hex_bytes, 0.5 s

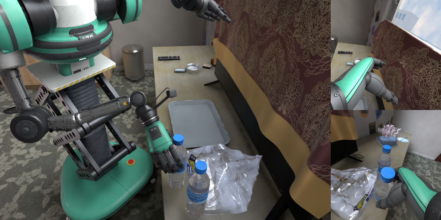R 35 549 487, 45 89 8, 18 0 -98, 75, tips 15 2 125, 21 92 126, 4 92 125, -12 94 122, -28 95 107. L 235 217 909, 85 52 -4, -4 0 -100, 96, tips 15 12 123, 21 -106 124, 4 -106 125, -13 -107 122, -28 -104 102. Camera 695, 0 60 80, 100 0 0

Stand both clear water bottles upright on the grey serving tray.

80880485680080080043080082A7F48007BC7F88017C98008017C180080D76C8238007FF800800800800000800800800800800800800800800800800800800800800
